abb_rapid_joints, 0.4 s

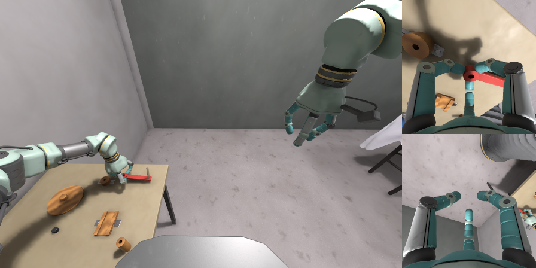R joints 142 47 -126 110 -89 101 113, 426 -266 1197, 0 0 -100, 7 100 0, 38, tips 0 -27 146, 24 13 147, -24 14 146. L joints 78 48 -108 73 -110 72 -25, 540 393 814, 1 0 -100, 86 -52 1, 22, tips 0 20 133, 15 -9 130, -18 -9 132. Torso joints 422. Base. Camera 112 2 1467, 76 1 -65, 1 -100 0
T_ROB_R: MoveAbsJ [141.6,46.5,-126.5,109.6,-88.7,101.2,112.7], vmax, fine, tool0;
T_ROB_R: g_MoveTo 37.8;
T_ROB_R: Set_thumb [0.0,-26.5,146.4];
T_ROB_R: Set_index [23.6,12.9,146.8];
T_ROB_R: Set_middle [-23.5,13.8,146.3];
T_ROB_L: MoveAbsJ [78.2,48.4,-108.1,72.6,-110.1,71.8,-25.4], vmax, fine, tool0;
T_ROB_L: g_MoveTo 21.6;
T_ROB_L: Set_thumb [0.0,19.7,132.6];
T_ROB_L: Set_index [14.7,-8.6,130.5];
T_ROB_L: Set_middle [-17.5,-9.0,132.5];
Set_torso [422.1];
Set_base [0.0,0.0,0.0];

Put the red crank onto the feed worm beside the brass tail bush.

T_ROB_R: g_MoveTo 37.6;
T_ROB_R: Set_thumb [0.0,-26.6,146.4];
T_ROB_R: Set_index [23.7,13.0,146.8];
T_ROB_R: Set_middle [-23.6,13.7,146.2];
T_ROB_L: MoveAbsJ [82.3,55.7,-103.5,82.3,-110.0,73.3,-8.1], vmax, fine, tool0;
T_ROB_L: g_MoveTo 6.7;
T_ROB_L: Set_thumb [0.0,6.7,122.6];
T_ROB_L: Set_index [-0.3,0.4,119.5];
T_ROB_L: Set_middle [1.5,1.0,117.5];
Set_base [0.0,-0.1,0.0];
